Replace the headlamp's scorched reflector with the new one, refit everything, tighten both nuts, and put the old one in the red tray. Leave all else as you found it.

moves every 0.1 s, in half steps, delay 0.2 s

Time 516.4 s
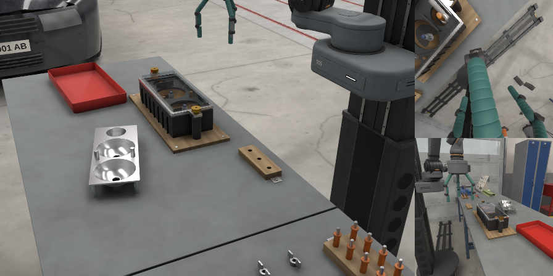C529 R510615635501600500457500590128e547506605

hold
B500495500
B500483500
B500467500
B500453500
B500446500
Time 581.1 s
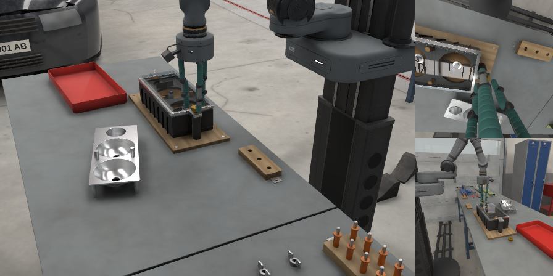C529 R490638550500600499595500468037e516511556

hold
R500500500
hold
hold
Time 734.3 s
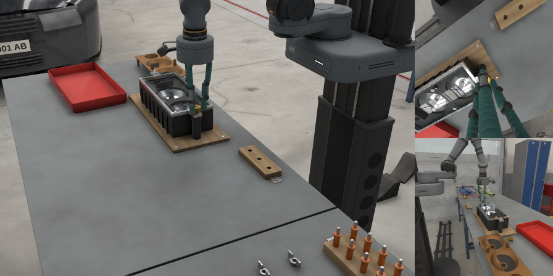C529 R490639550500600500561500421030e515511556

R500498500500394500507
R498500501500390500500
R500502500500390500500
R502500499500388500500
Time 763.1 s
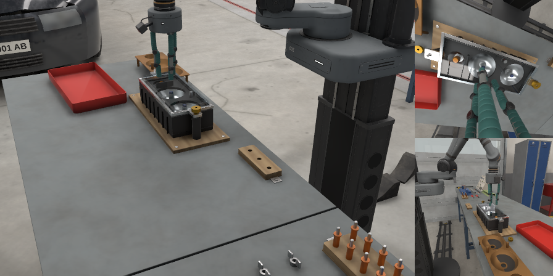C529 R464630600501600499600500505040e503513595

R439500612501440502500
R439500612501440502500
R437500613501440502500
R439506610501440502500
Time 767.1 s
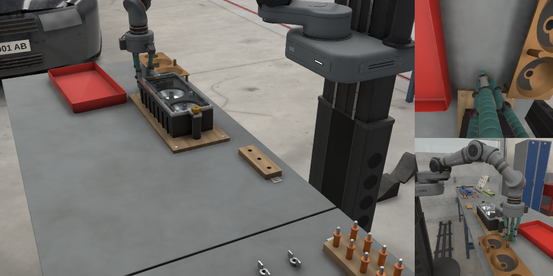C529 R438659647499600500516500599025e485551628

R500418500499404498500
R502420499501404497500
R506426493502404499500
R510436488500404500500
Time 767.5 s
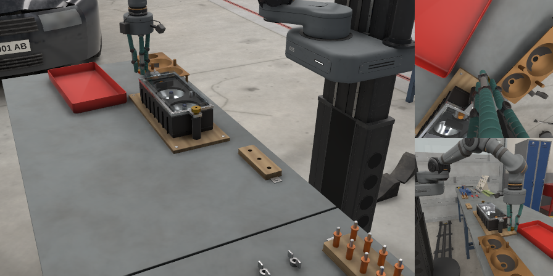C529 R439645646500600500462500593025e488543628

R519452478499404498500
R529466468501404497500e529464491
R537480456502404499500e533458486
R545492449500406500500
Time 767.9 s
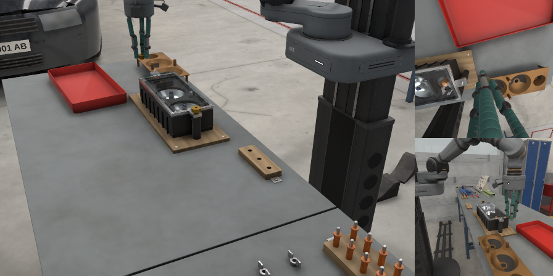C529 R441631644500600500410500544025e493534627

R541506450499406498500
R532520460499408498500
R519530478499418498500
R510532492500434500500
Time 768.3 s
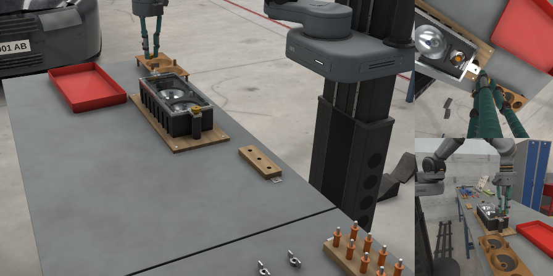C529 R450629633499600501406500466025e500525622

R503520497500462500500
hold
R500500500500498500500
hold
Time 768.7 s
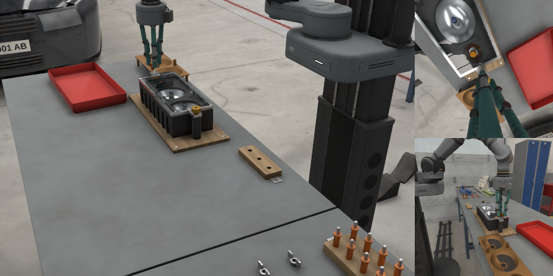C529 R452635631500600500426500432025e500526622

hold
hold
R500498500
hold
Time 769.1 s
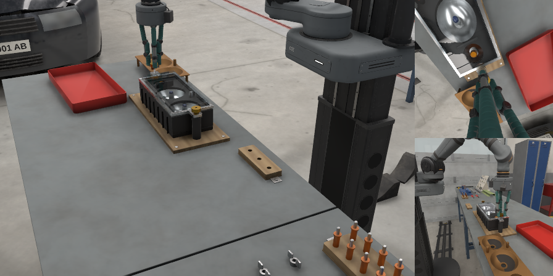C529 R452635631500600500427500432025e500526622

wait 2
R500502500
R500506500
R500508500
R500508500
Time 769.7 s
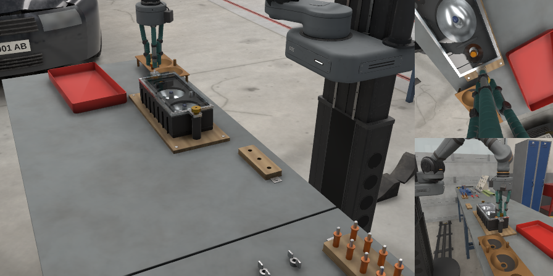C529 R452635631500600500427500432025e500527622

R500508500
R500508500
R500506500
hold
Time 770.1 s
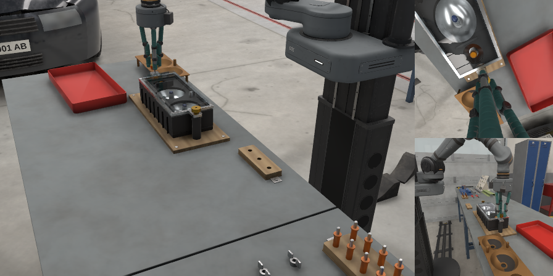C529 R452637631500600500427500432025e499528622

hold
R500506500
R500512500500508500500
R498510501500548500500
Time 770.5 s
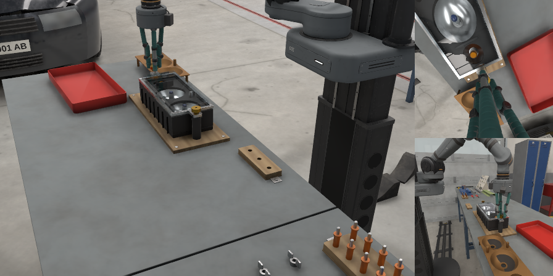C529 R453638631500600500427500432025e499528623

R498502501500592500500
R498502501498612501500
R498502501498616501500
R498502501500618500500
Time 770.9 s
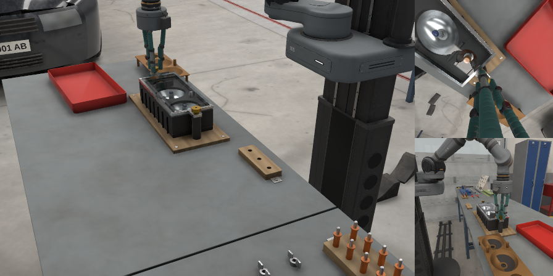C529 R453639630500600500402500482025e498528622

R498502501498616501500
R498502501498616501500
R499502503498616501500
R499502503498616501500
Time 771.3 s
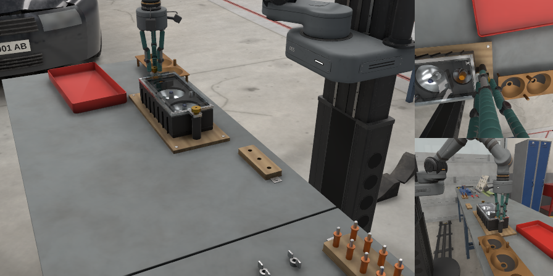C529 R453639630500600500423500564025e497527621

R499502503498616501500
R499502503498618501500e498502501
R499502503498616501500
R499502503498616501500
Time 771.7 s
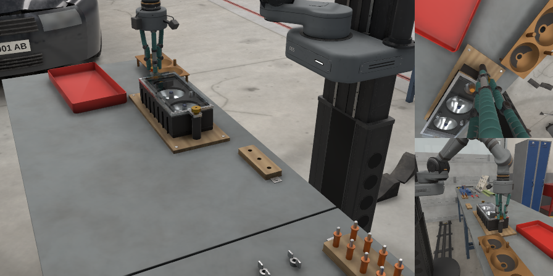C529 R452639630500600500500500600025e496527619

R499502503498618501500
R499502503500618500500
R501502502500616500500
R501502502498616501500
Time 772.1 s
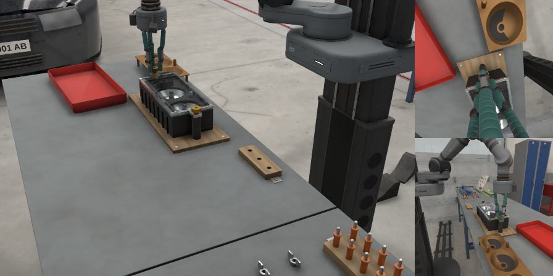C529 R452639630500600500577500564025e495526618

R501502502498616501500
R501502502500616500500
R501502502500616500500
R501502502500616500500
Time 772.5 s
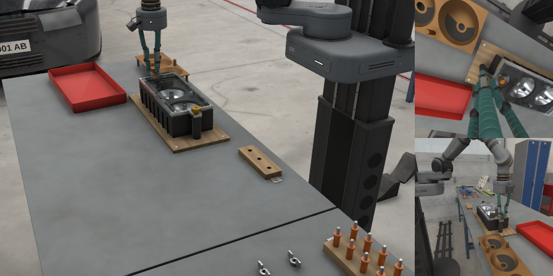C529 R452639630500600500599500483025e494526616

R501502502500616500500e497502499
R500502500498616501500
R500502500498616501500
R498502501498616501500
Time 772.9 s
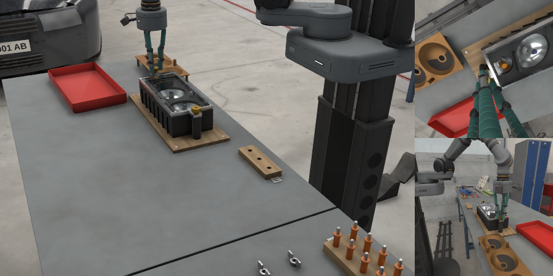C529 R453639630500600500560500420025e494526615

R498502501500608500500
R498502501500568500500
R498502501500524500500
R498502501500504500500
